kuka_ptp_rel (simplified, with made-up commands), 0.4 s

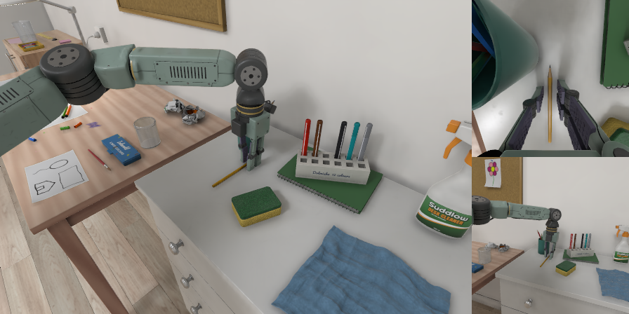R joints 30 106 104 62 72 88 -46, 551 -556 19, 4 4 -100, -70 -71 -6, 24. Torso joints 570. Camera -19 -568 461, 79 7 -61, 4 -100 -5

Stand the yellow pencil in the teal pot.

PTP_REL {A1 -0.14, A2 -0.07, A3 0.02, A4 0.27, A5 0.09, A6 -0.26, A7 -0.13}
GRIP(6.7)
